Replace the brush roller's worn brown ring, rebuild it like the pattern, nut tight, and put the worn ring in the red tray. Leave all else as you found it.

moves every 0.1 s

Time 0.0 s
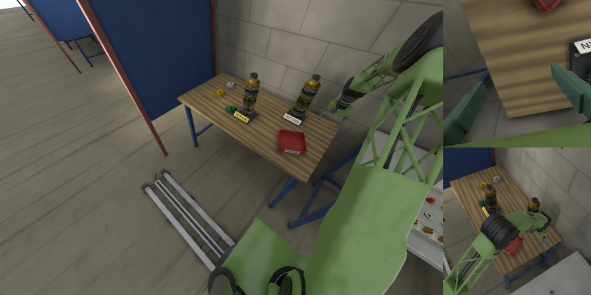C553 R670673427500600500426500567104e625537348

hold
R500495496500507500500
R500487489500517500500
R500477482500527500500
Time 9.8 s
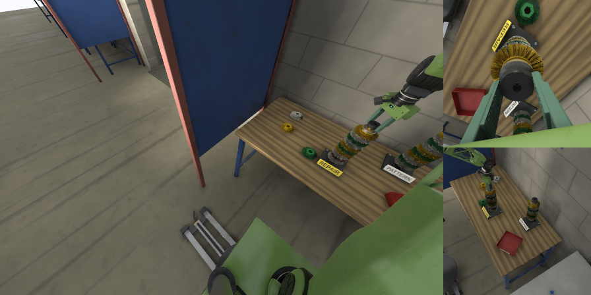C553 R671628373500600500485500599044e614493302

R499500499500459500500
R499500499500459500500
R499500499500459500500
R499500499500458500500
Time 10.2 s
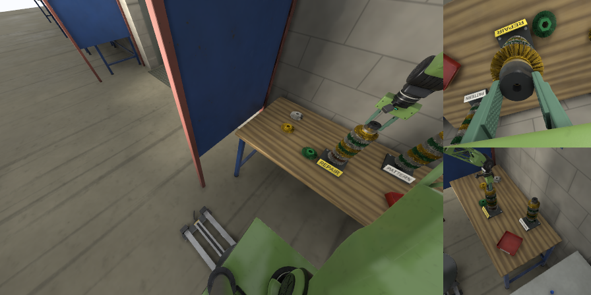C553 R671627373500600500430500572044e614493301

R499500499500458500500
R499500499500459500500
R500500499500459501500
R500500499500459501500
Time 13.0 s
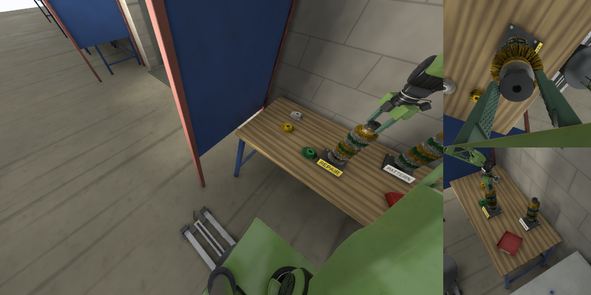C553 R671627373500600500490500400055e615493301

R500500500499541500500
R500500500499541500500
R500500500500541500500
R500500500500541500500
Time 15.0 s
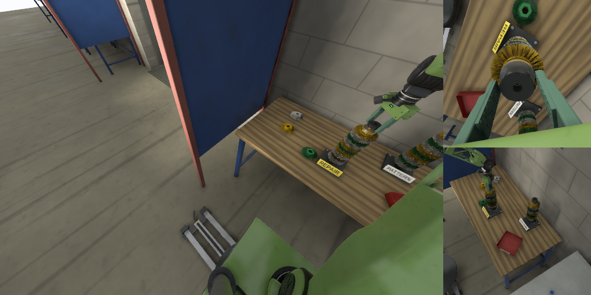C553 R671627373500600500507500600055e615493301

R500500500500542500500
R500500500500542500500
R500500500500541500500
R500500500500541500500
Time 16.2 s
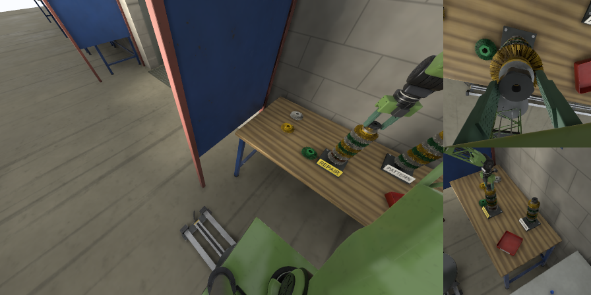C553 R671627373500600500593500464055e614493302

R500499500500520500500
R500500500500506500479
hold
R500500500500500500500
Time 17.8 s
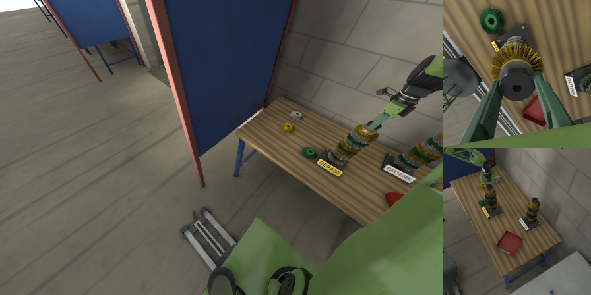C553 R671627373500600500579500561047e614493301

R500500500500458500500
R500500500500458500500
R500500500500459500500
R500500500500459500500
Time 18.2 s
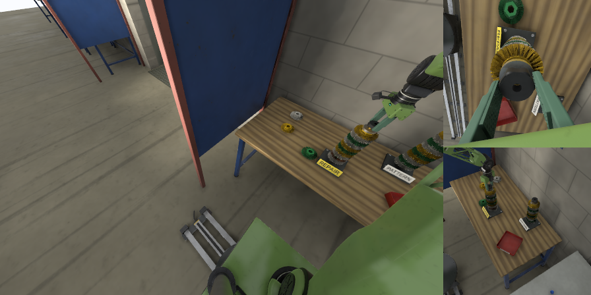C553 R671627373500600500528500596047e614493301

R499500500500458500500
R499500500500458500500
R499500500500459500500
R500500499500459500500
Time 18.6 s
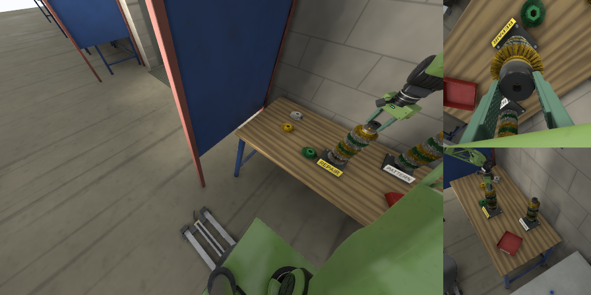C553 R671627373500600500467500594047e614493301

R500500499500459500500
R499500499499459500500
R499500499499458500500
R499500499500458500500
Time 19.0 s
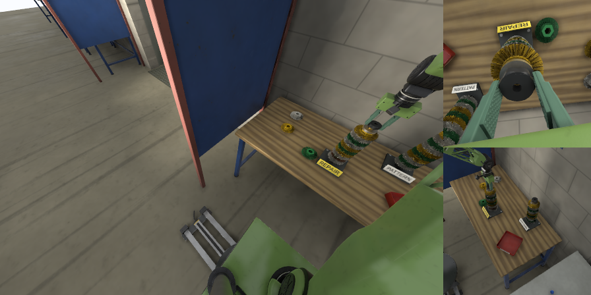C553 R671627373500600500418500557047e614493301

R500500499500459500500
R500500499499459500500
R500500499499459500500
R500500499500458500500
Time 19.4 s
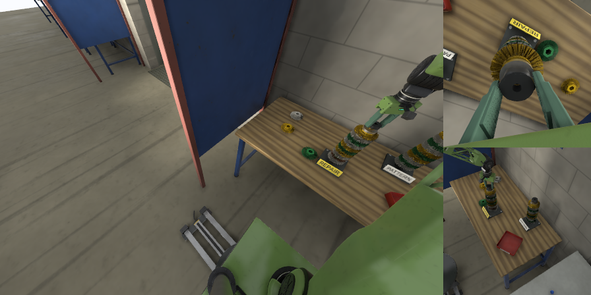C553 R671627373500600500400500499047e614493301

R500500499500458500500
R500500499500459500500
R500500499500459500500
R500500499500458500500
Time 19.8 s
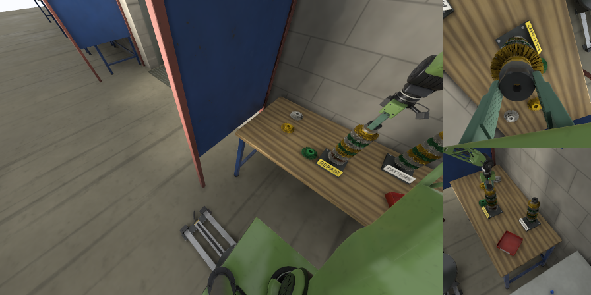C553 R671627373500600500420500440047e614493301

R500500499500458500500
R501500499500459500500
R501500499500459500500
R501500499500459500500
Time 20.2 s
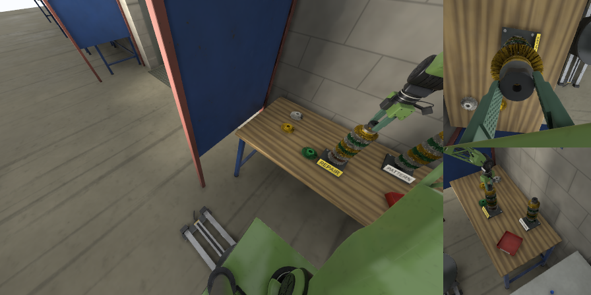C553 R671627373500600500470500405047e614493301

R501500499500459500500
R501500500500458500500
R501500500500458500500
R501500500500459500500
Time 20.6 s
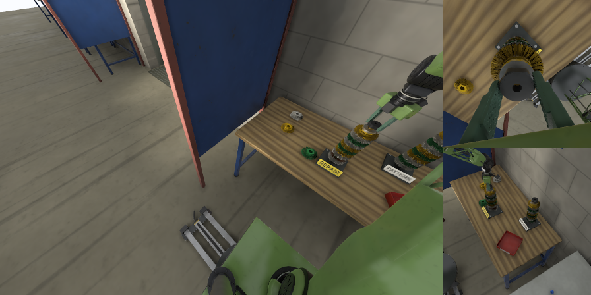C553 R671627373500600500531500405047e614493301

R501500500500459500500
R501500500500466500500
R501500500500482500500
hold
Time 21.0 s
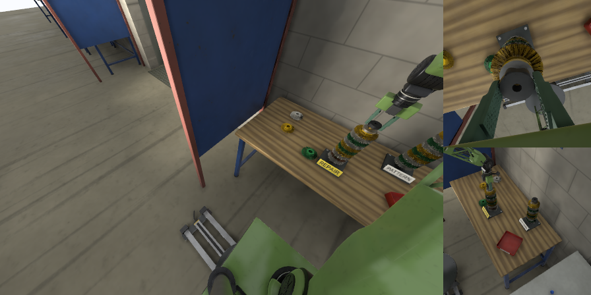C553 R671627373500600500565500424047e614493301

hold
R501500500500518500510
R501500500500535500509
R500500500500542500500
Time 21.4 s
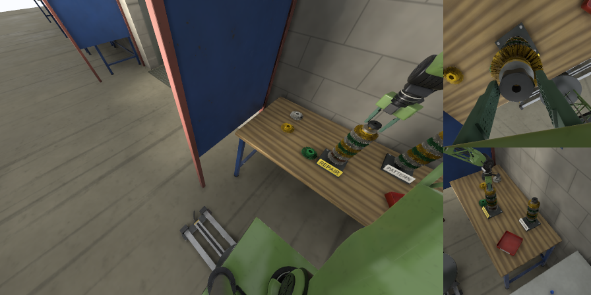C553 R671627373500600500537500407056e614493301

R500500500500542500500
R500500500500541500500
R500500500500541500500
R500500500500541500500
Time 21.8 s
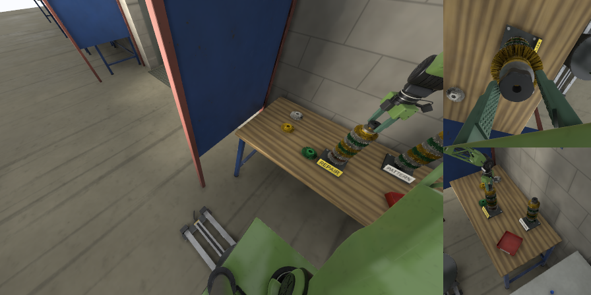C553 R671627373500600500475500403056e614493301

R500500500500541500500
R500501500500542500500
R500500500500542500500
R500500500499541500500
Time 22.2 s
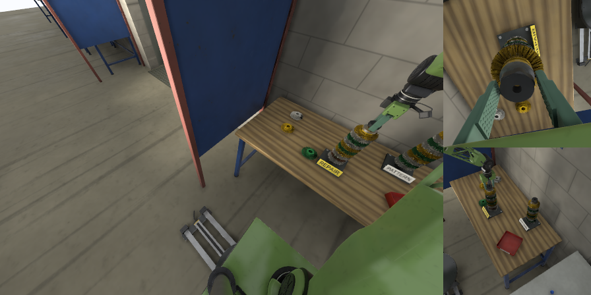C553 R671627373500600500423500436056e614493301

R500500500499541500500
R500500501500541500500
R500500500500541500500
R500500500500541500500
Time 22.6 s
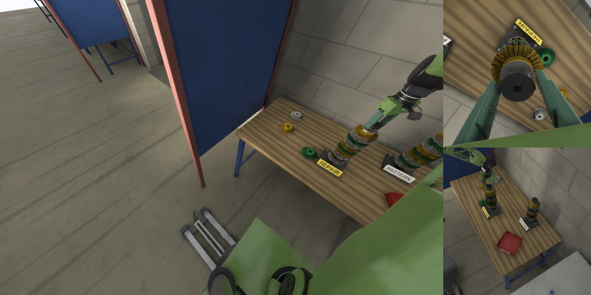C553 R671627373500600500400500493056e614493301

R500500500500541500500
R500500500500542500500
R500500500500542500500
R500500500500541500500
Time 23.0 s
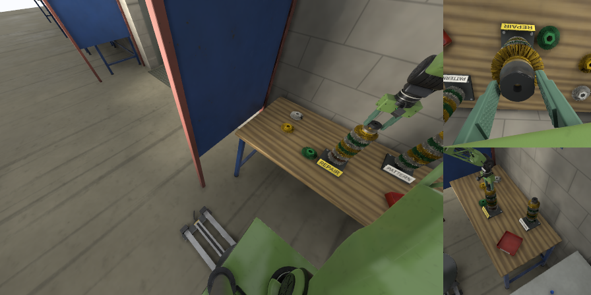C553 R671627373500600500415500553056e614493301

R500500500500541500500
R500500500500541500500
R500500500500541500500
R500499499500541500500
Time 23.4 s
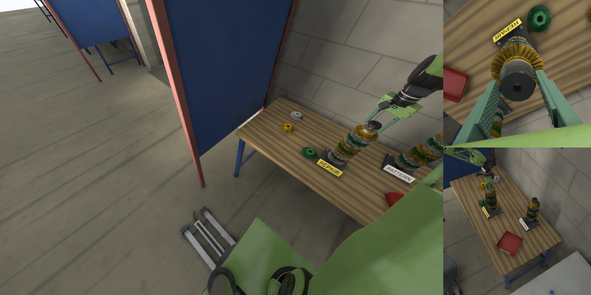C553 R671627373500600500461500592056e614493301

R500500500500541500500
R500501500500542500500
R499500500500542500500
R500500500500541500500
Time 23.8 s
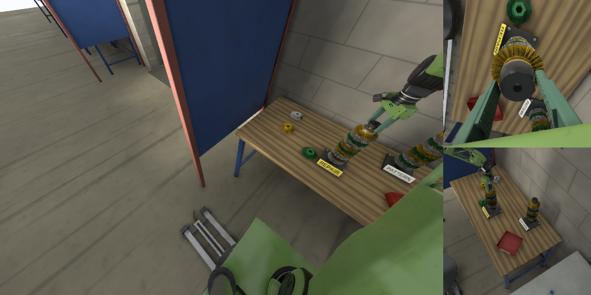C553 R671627373500600500523500597056e614493301

R500500500500541500500
R500500500500541500500
R500500500500541500500
R500500500500541500500
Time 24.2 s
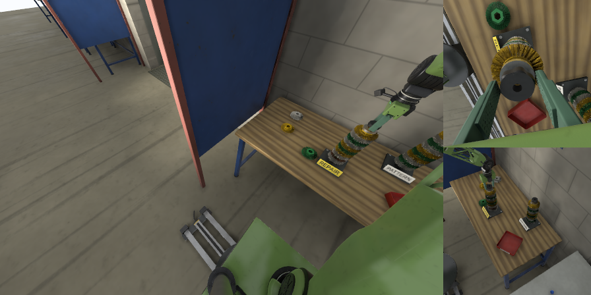C553 R671627373500600500575500566056e614493301

R500500500500541500500
R500500500500542500500
R500500500500542500500
R500500500500541500500
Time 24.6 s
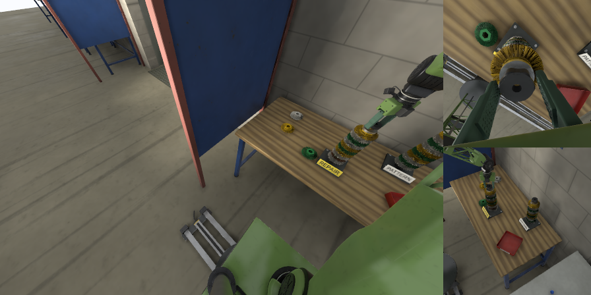C553 R671627373500600500600500509056e614493301

R500500500500541500500
R500500500500541500500
R500500500499536500500
R500500500500521500500
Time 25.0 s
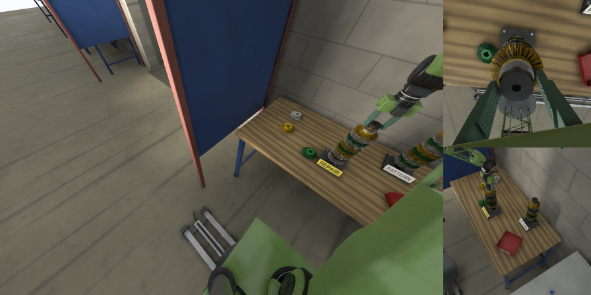C553 R671627373500600500589500455056e614493301

R500500501500506500479
hold
R500500500500500500500
hold
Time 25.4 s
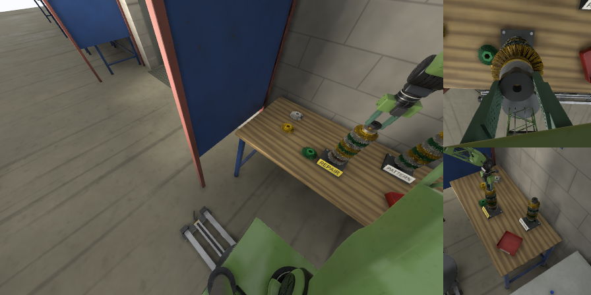C553 R671627373500600500589500453044e614493301

hold
hold
R500500500500495500500
R500500500500479500500
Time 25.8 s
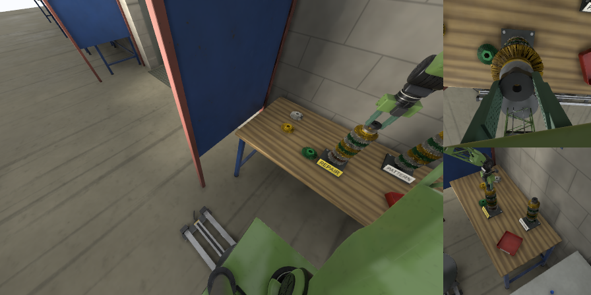C553 R671627373500600500592500460044e614493301

R500500500500465500500
R500500500500459500500
R500500500500458500500
R500500499500459500500
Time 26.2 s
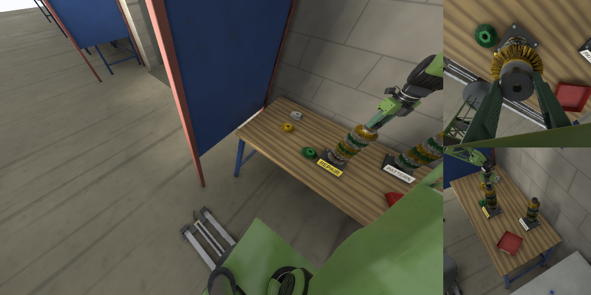C553 R671627373500600500598500519044e614493301

R500500499500459500500
R500500500500459500500
R500500500500459500500
R500500500500458500500
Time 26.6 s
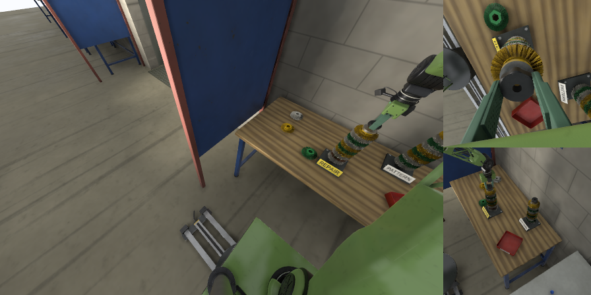C553 R671627373500600500569500573044e614493301

R500500499500458500500
R500500500500459500500
R500500500500459500500
R500500500500458500500
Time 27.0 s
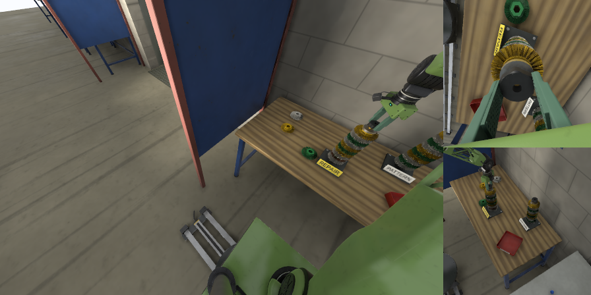C553 R671627373500600500513500599044e614493301

R500500500500458500500
R500500500500459500500
R500500500500459500500
R500500500500459500500
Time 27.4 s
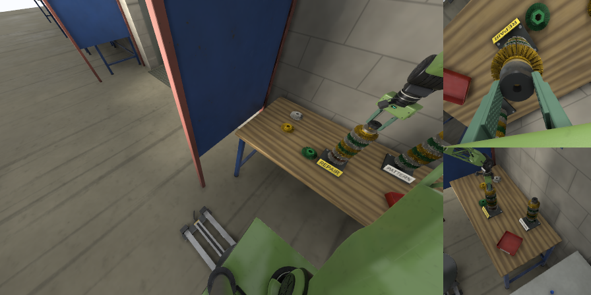C553 R671627373500600500453500588044e614493301

R500500500500459500500
R500500500500458500500
R500500500500458500500
R500500500500459500500
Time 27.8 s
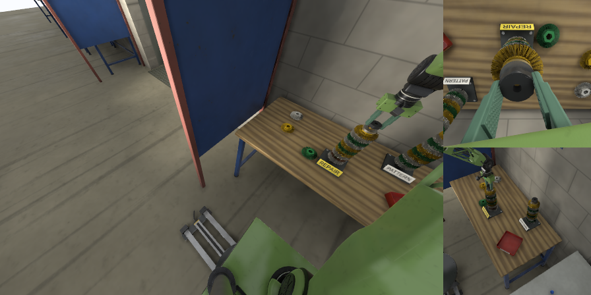C553 R671627373500600500410500544044e614493301

R500500500500459500500
R500500500500458500500
R500500500500458500500
R500500500500459500500
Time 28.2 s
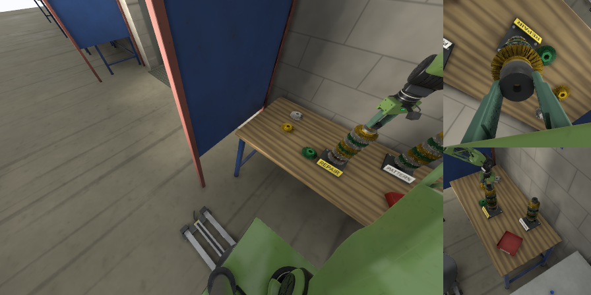C553 R671627373500600500402500483044e614493301

R500500500500459500500
R500500500500459500500
R500500500500459500500
R500500500500458500500
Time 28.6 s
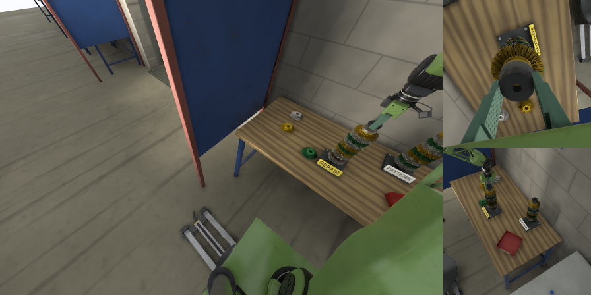C553 R671627373500600500430500429044e614493301

R500500500500458500500
R500500500500459500500
R500500500500459500500
R500500500500459500500
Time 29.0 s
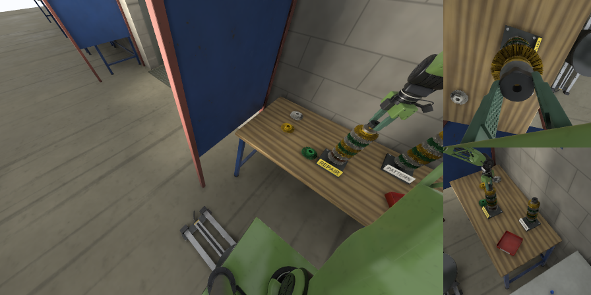C553 R671627373500600500485500401044e614493301

R500500500500458500500
R500500500500458500500
R500500500500459500500
R500500500500459500500
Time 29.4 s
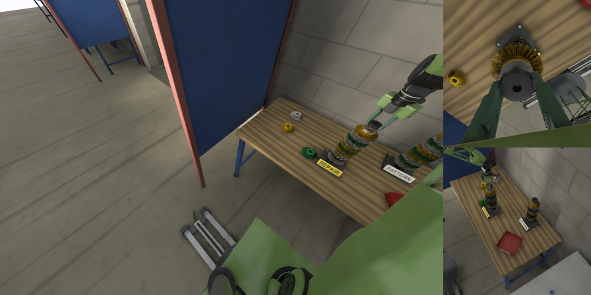C553 R671627373500600500545500411044e614493301

R500500500500466500500
R500500500500483500500
hold
hold
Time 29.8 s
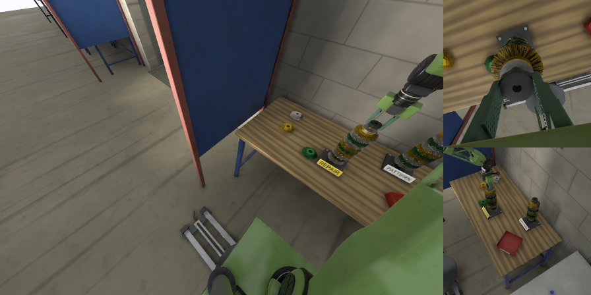C553 R671626373500600500565500424044e614493301

R500501500500517500511
R500501500500534500500
R500500500500541500500
R500499499500542500500
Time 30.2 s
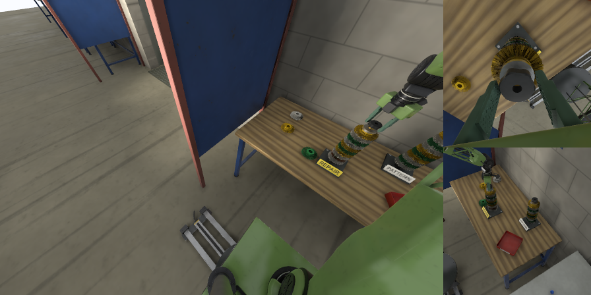C553 R671627373500600500521500402055e614493301

R500500500500541500500
R500501500500541500500
R500500500500541500500
R500499500500541500500
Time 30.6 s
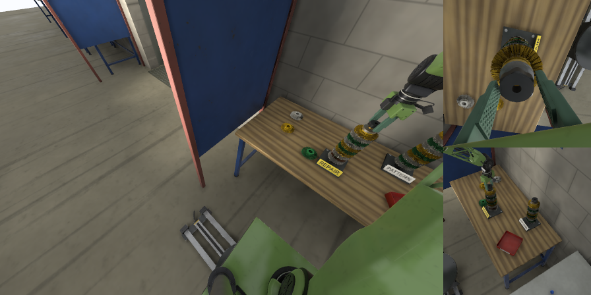C553 R671626373500600500461500408055e614493301

R500500500500541500500
R500501500500542500500
R500500500500542500500
R500500500500541500500
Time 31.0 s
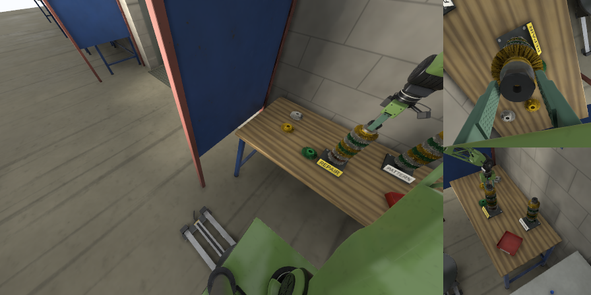C553 R671627373500600500414500449055e614493301

R500500500500541500500
R500500500500541500500
R500500500500541500500
R500500500500541500500
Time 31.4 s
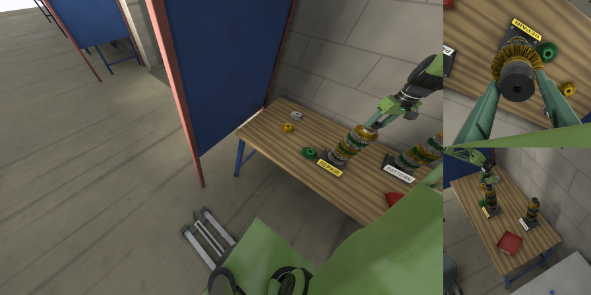C553 R671627373500600500400500508055e614493301

R500500500500541500500
R500500500500542500500
R500500500500542500500
R500500500500541500500
